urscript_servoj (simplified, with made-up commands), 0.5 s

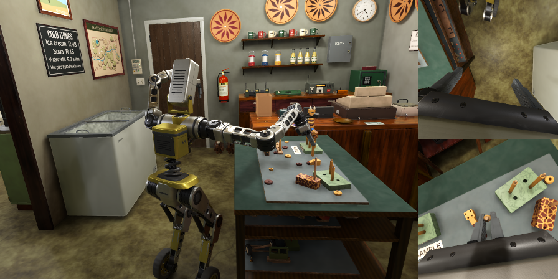R joints 110 101 -89 93 -121 98 61, 298 -681 169, 11 -49 -87, -98 -22 0, 12. L joints 149 23 -129 67 141 -104 32, 448 191 368, 0 0 -100, 0 100 0, 110. Torso joints 347. Base. Camera -1117 -907 635, 81 50 -30, 52 -86 -5
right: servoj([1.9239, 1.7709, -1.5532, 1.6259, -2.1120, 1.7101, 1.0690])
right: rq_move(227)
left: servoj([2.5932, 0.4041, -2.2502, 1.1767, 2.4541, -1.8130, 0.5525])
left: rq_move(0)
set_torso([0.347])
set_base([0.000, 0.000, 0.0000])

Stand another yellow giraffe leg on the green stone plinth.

right: servoj([1.9290, 1.9441, -1.5898, 1.5643, -2.1239, 1.5568, 0.8772])
right: rq_move(255)
left: servoj([2.5931, 0.4055, -2.2509, 1.1799, 2.4532, -1.8105, 0.5530])
set_base([0.000, 0.000, -0.0001])
